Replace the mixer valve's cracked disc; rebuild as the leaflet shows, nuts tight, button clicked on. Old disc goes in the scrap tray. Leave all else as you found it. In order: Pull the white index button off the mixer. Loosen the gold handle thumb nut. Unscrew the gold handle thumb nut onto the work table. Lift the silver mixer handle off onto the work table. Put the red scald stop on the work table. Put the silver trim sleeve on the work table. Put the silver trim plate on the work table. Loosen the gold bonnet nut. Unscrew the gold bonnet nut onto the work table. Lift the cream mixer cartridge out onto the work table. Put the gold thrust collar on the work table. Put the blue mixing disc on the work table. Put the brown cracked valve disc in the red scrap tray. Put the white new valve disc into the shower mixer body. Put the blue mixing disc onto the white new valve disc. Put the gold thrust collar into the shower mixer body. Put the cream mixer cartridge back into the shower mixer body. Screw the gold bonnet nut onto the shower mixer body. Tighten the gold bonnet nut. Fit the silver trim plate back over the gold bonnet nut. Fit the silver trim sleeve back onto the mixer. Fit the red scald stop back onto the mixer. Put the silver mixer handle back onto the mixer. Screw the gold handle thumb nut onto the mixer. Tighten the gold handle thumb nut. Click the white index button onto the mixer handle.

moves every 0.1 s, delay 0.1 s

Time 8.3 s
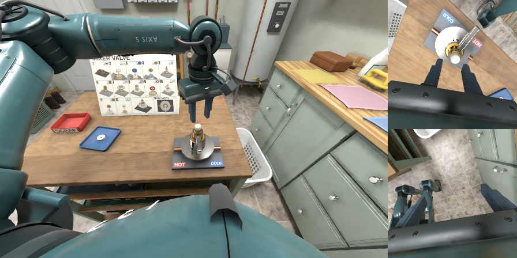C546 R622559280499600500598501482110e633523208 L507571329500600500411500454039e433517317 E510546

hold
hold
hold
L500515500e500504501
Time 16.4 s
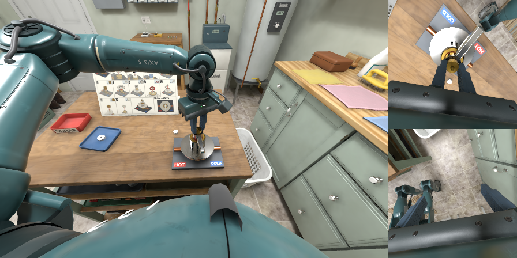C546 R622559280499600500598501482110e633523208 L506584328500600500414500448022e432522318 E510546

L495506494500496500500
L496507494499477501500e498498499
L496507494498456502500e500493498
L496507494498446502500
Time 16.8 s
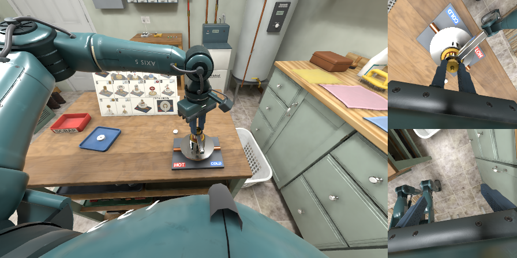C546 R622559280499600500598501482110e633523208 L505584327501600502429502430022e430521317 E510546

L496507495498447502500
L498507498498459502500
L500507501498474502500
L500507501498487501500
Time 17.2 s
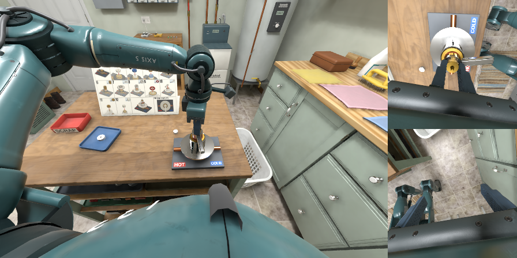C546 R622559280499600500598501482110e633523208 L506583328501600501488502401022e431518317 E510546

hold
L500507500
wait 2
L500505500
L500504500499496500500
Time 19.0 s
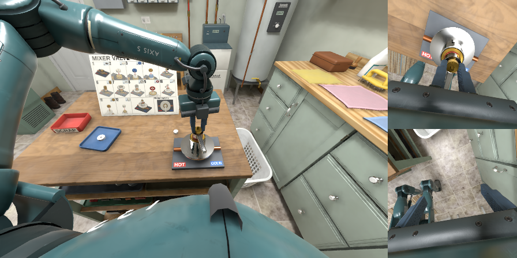C546 R622559280499600500598501482110e633523208 L506583328500600501595500530022e435508314 E510546

L500504500500449501500
L499504500500448501500
L499504500500448500500
L500504500500452501500
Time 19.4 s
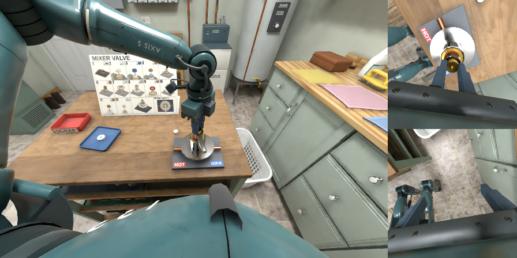C546 R622559280499600500598501482110e633523208 L506583328500600500548499588022e437503312 E510546

L500504501500470501500
hold
L499504501500497500500
hold
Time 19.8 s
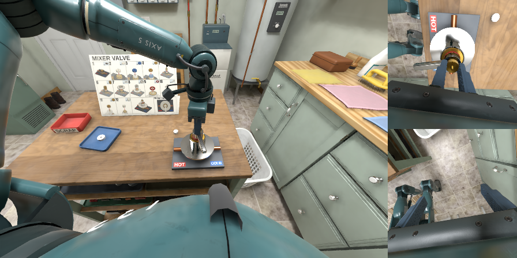C546 R622559280499600500598501482110e633523208 L506583328500600500514500599022e439500310 E510546

hold
L500502500
L500500500500500501513
hold
hold
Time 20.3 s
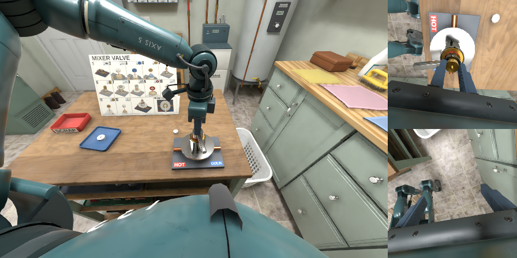C546 R622559280499600500598501482110e633523208 L506583328500600500514500599029e439500310 E510546

hold
L500500501500504500500
L500500500499523499500
L500500500499543499500
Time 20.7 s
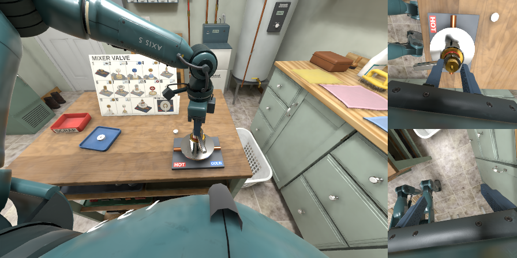C546 R622559280499600500598501482110e633523208 L506583328500600500520500598035e439500310 E510546

L499500500500552500500e495510505
L500500500500554500500
L500500500500555500500
L500501500500554500500
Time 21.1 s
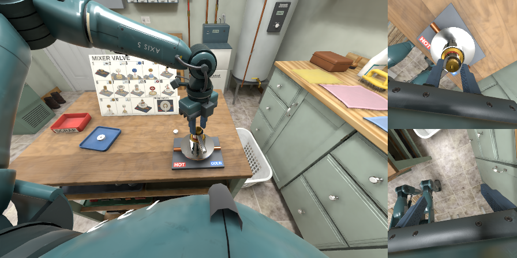C546 R622559280499600500598501482110e633523208 L506583328500600500583500556035e436505312 E510546

L500501500499554499500
L500500500499554499500
L500500500500554500500e497508503
L500500500500555500500
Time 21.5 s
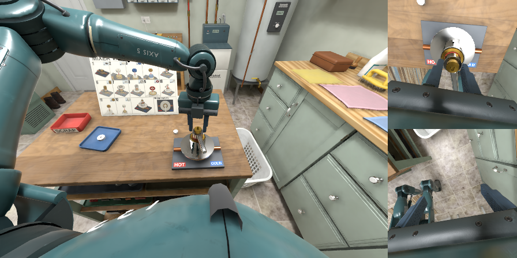C546 R622559280499600500598501482110e633523208 L506583328500600500598500478035e434511315 E510546

L501500500500555500500
L500500500499554499500
L500500500499554499500e497507502
L500500500500554500500
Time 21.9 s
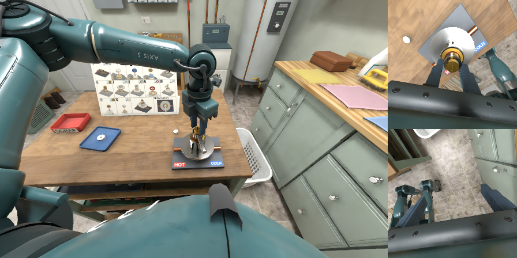C546 R622559280499600500598501482110e633523208 L506583328500600500550500414035e433515316 E510546

L500500500500554500500
L500500500499555499500
L499500500499555499500
L500500500500554500500e500507502
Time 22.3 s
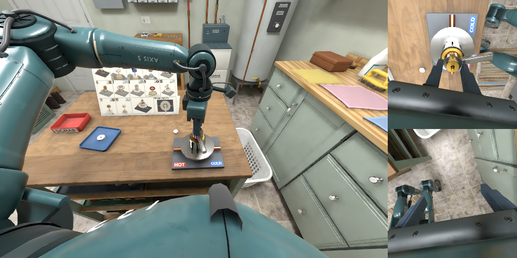C546 R622559280499600500598501482110e633523208 L506583328500600500481500402035e432519317 E510546

L501500500500554500500
L501501500500554500500
L500501500500554499500e499505501
L499500500499555500500
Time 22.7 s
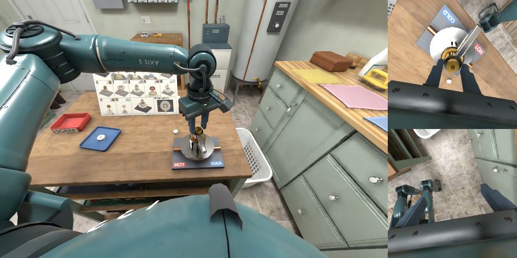C546 R622559280499600500598501482110e633523208 L506583328500600501411500455035e432522318 E510546

L500500500499555500500
L500500500499554500500
L500500500500554500500
L500500500500554499500e499502500
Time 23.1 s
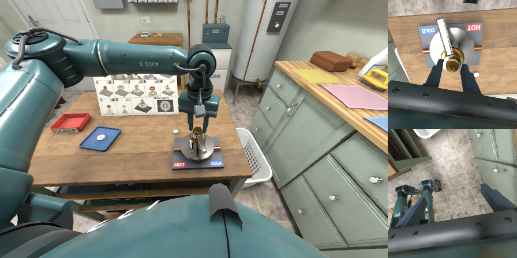C546 R622559280499600500598501482110e633523208 L506583328500600500406500535035e432525319 E510546

L500500500499554499500
L500500500500551500500
L500500500500532500500
hold
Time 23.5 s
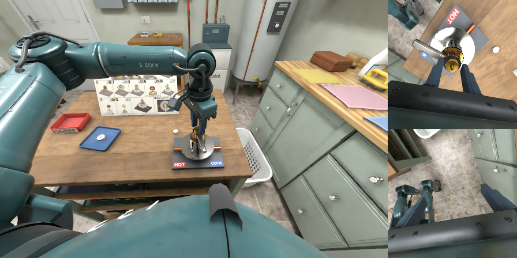C546 R622559280499600500598501482110e633523208 L506583328500600500456500590035e431527319 E510546

L500500500500501500500
L500500500500500500464
hold
hold
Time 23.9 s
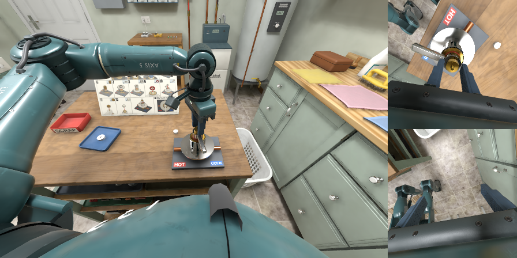C546 R622559280499600500598501482110e633523208 L506583328500600500459500591028e431527319 E510546

hold
hold
L500502500
L500504500500496500500
L500504500500477500500
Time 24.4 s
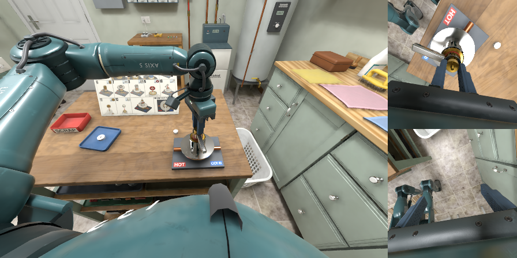C546 R622559280499600500598501482110e633523208 L506583328500600500459500591024e431527319 E510546

L500504500500456501500
L500504500500446501500
L500504500500444501500e500494499
L500504500501444500500e501493499
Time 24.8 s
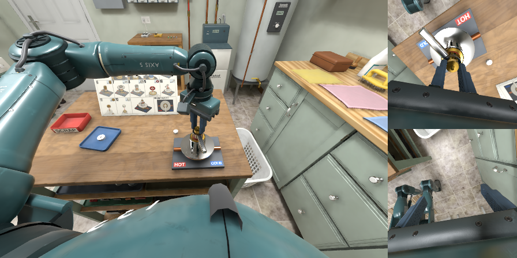C546 R622559280499600500598501482110e633523208 L506583328500600500418500557024e431526319 E510546

L500504500501444500500e500494499
L500504500500444500500e501495499
L500504500500444500500e501495499
L500503500500444501500e501495499
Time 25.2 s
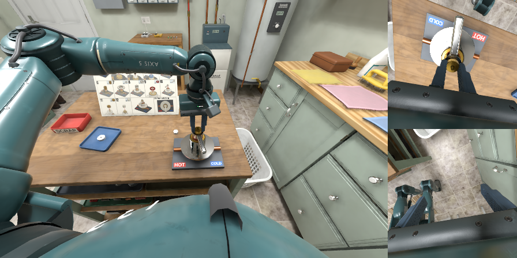C546 R622559280499600500598501482110e633523208 L506583328500600500402500478022e432523318 E510546

L500503500500444501500
L500503500500443501500
L500504500500443500500e501492498
L500504500501444500500
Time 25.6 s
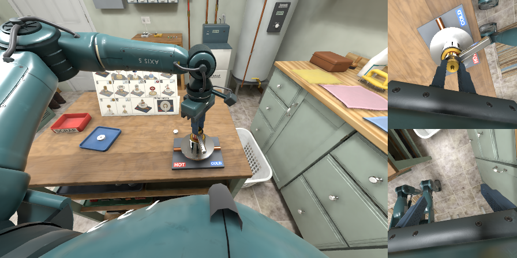C546 R622559280499600500598501482110e633523208 L506583328500600500451500413022e432521318 E510546

L500503500501444501500
L500503500500444501500
L500504500500444501500
L500504500500444501500e503490497
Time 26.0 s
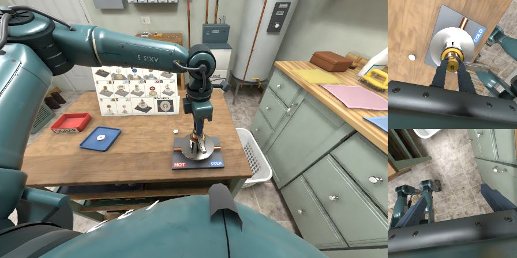C546 R622559280499600500598501482110e633523208 L506583328500600500532500405022e432517317 E510546

L500504500500444501500e504487496
L499504500500444501500e504490497
L499503500500444501500e504491497
L499503500500443501500
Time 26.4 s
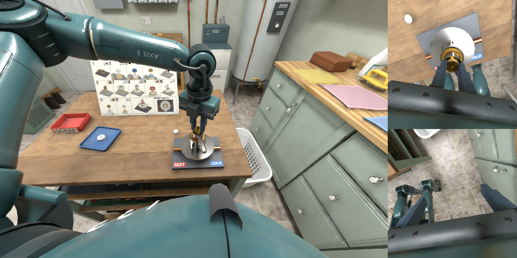C546 R622559280499600500598501482110e633523208 L506583328501600500591500459022e433513315 E510546

L499503500500443501500
L499503500500444501500
L499503500500444501500
L499503501499444501500
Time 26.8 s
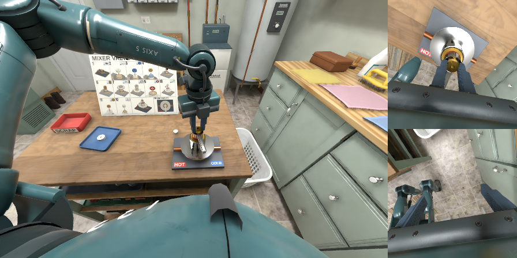C546 R622559280499600500598501482110e633523208 L506583328501600501591499541022e434508314 E510546

L499503501499444501500e509486494
L499503500500444501500
L499503500500447502500
L499503500499467501500
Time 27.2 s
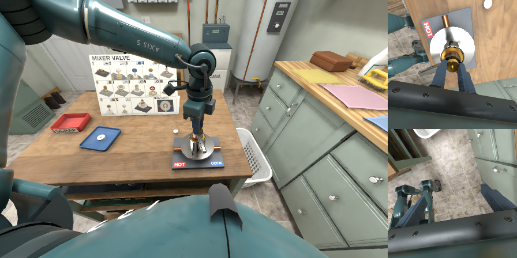C546 R622559280499600500598501482110e633523208 L506583328501600501532499595022e437502311 E510546

L499503500499488501500
hold
hold
L499502500
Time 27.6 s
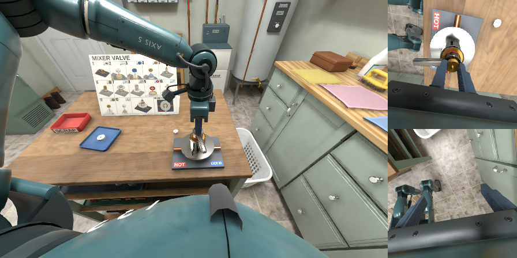C546 R622559280499600500598501482110e633523208 L506583328500600500503500600022e439500310 E510546

L499500500500499500513
hold
hold
hold
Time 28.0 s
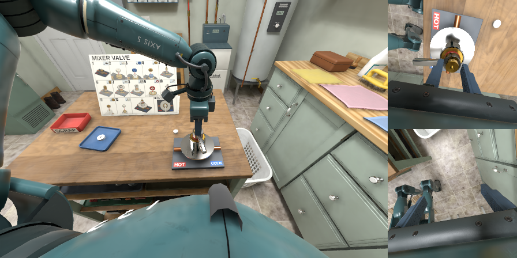C546 R622559280499600500598501482110e633523208 L506583328501600500502500600035e438500310 E510546

L500500500500504501500
L500500500500524500500
L500500500499544500500
L500500500499553500500
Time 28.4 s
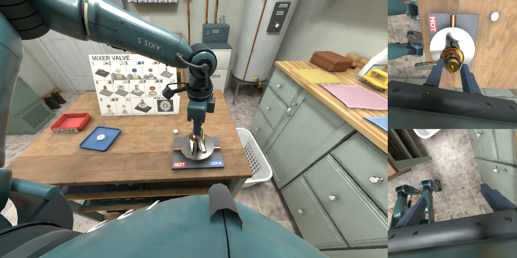C546 R622559280499600500598501482110e633523208 L506583328500600500526500597035e438501310 E510546

L500500500500555500500
L500500500500556499500
L500500500500556499500
L500500500500555500500e497510504
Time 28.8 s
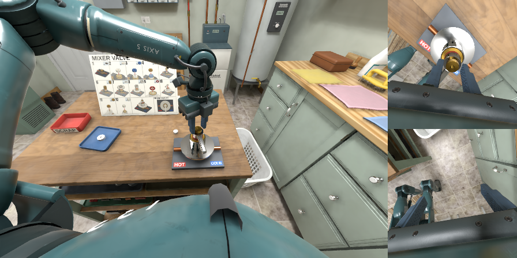C546 R622559280499600500598501482110e633523208 L506583328500600500589500546035e435507313 E510546

L500500500500555500500
L500500500499555500500
L499501500499555500500
L500501500500556499500e498508503
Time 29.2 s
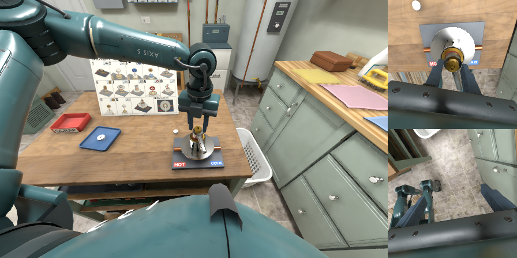C546 R622559280499600500598501482110e633523208 L506583328500600500594500466035e434512315 E510546

L500500499500556499500
L500500500500555500500
L500500500499555500500
L501500500499555500500
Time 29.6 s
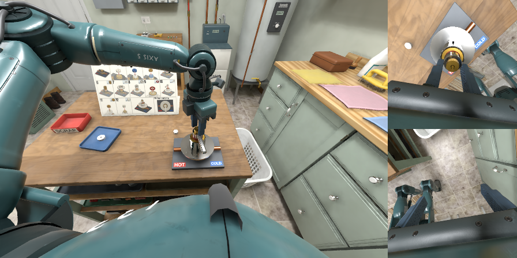C546 R622559280499600500598501482110e633523208 L506583328500600500538500407035e432516317 E510546

L500500500500555499500e499505501
L500500500500556499500
L500500500500556500500
L500501500499555500500
